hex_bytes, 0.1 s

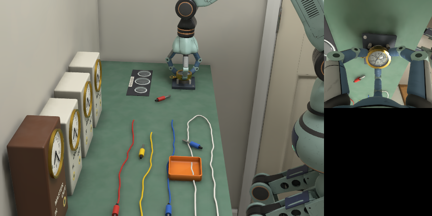R 97 639 1492, 0 100 0, 88 0 -48, 51, tips 0 -33 138, 30 17 138, -29 16 137. Base. Camera 678, 1 46 89, 100 -3 0

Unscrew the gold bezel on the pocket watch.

800800800800800800BFB800800800800800800800800800800800800
